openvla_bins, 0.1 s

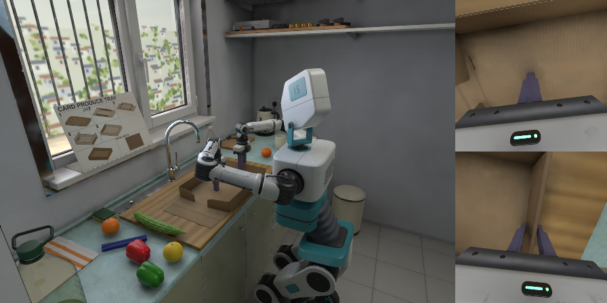R 87 109 1649, 2 93 36, 52 -32 79, 30. L -60 198 1468, 3 93 37, 52 -33 79, 0. Base. Camera 761, -3 -93 -37

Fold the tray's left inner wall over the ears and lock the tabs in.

129 128 129 128 128 128 1 128 128 128 128 128 128 0 128 128 128
